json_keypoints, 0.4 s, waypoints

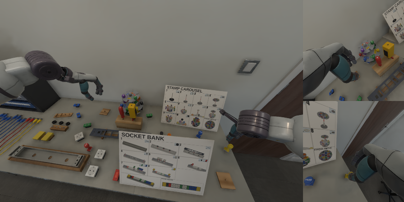R 483 -455 930, 0 1 -100, 45 -89 -1, 32, tips 21 32 154, 33 84 154, 9 84 155. L 664 334 1084, 1 -1 -100, -94 35 -1, 35, tips 21 -30 153, 34 -85 155, 8 -85 155. Base. Head 0 42. Camera 195 0 1458, 74 0 -67, 0 -100 0
{"right": {"points": [482.4, -456.8, 1050.0, 471.2, -432.2, 930.3, 494.6, -478.5, 929.8], "thumb": [21.4, 31.9, 153.8], "index": [33.4, 84.0, 154.2], "middle": [8.9, 84.2, 154.6]}, "left": {"points": [662.5, 334.9, 1204.1, 638.2, 343.9, 1083.8, 689.7, 324.4, 1084.5], "thumb": [21.4, -30.1, 153.5], "index": [33.8, -85.4, 154.8], "middle": [8.5, -85.4, 154.7]}, "base": [0.0, 0.0, 0.000], "head": [0.000, 0.734]}

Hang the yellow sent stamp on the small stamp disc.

{"right": {"points": [452.5, -480.4, 1017.0, 447.1, -453.9, 897.2, 456.3, -505.0, 896.8], "thumb": [21.6, 31.9, 153.9], "index": [33.9, 83.4, 154.7]}, "left": {"points": [662.6, 334.9, 1204.1, 638.3, 343.9, 1083.7, 689.6, 324.5, 1084.4], "thumb": [21.3, -30.2, 153.5], "index": [33.8, -86.0, 154.7]}, "base": [-0.1, 0.2, 0.000]}
